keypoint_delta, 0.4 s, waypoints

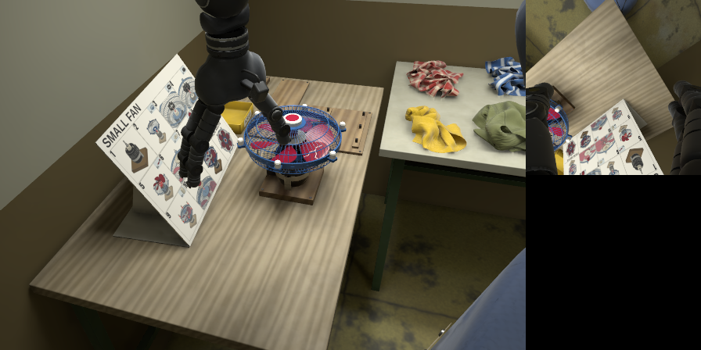R -60 423 596, 0 100 0, -85 0 -53, 152, tips 0 -92 177, 15 90 178, -15 90 178. Base. Camera 782, -3 62 78, 100 4 0

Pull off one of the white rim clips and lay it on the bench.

R500499499500501500500501500 B502476515
